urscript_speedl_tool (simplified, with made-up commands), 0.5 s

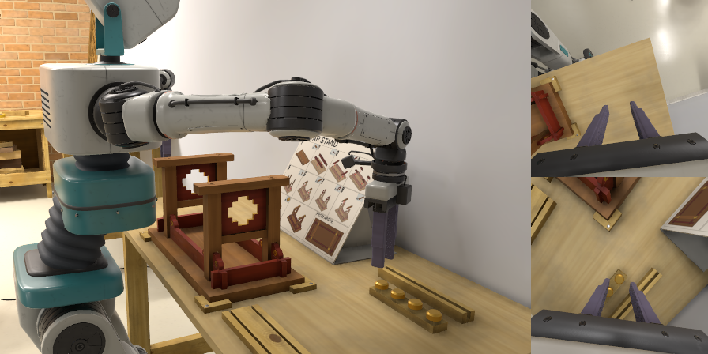R 248 407 1039, 0 100 0, 54 0 84, 46. L -311 335 1650, 0 100 1, -30 -1 95, 49. Base. Camera 494, 0 22 97, 100 -1 0

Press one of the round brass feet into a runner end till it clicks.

right: speedl(in_tool([0.000, 0.001, 0.090, 0.00, 0.00, 0.00]), a=5)
right: rq_move(162)
left: speedl(in_tool([0.000, 0.000, 0.000, 0.00, 0.00, 0.00]), a=5)
left: rq_move(157)
set_base([0.000, 0.000, 0.000])
